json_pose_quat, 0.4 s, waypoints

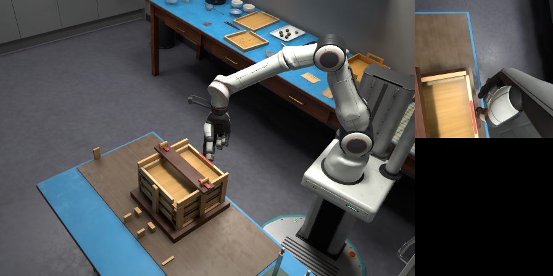R 350 -455 153, 59 39 -71, -59 -39 -71, 24, tips 22 44 176, 34 89 178, 9 89 178, -14 57 94, -31 55 85. Base. Camera 1330 203 1255, -63 -43 -65, -61 79 7
{"arm": {"position": [0.350, -0.455, 0.153], "rotation": [0.337, -0.815, 0.435, -0.181], "gripper": 0.024, "thumb": [0.022, 0.044, 0.176], "index": [0.034, 0.089, 0.178], "middle": [0.009, 0.089, 0.178], "ring": [-0.014, 0.057, 0.094], "little": [-0.031, 0.055, 0.085]}, "base": [0.000, 0.000, 0.000]}

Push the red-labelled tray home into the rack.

{"arm": {"position": [0.352, -0.455, 0.152], "rotation": [0.338, -0.815, 0.435, -0.182], "gripper": 0.027, "thumb": [0.022, 0.042, 0.176], "index": [0.034, 0.091, 0.177], "middle": [0.009, 0.091, 0.178], "ring": [-0.014, 0.057, 0.093], "little": [-0.030, 0.055, 0.084]}}
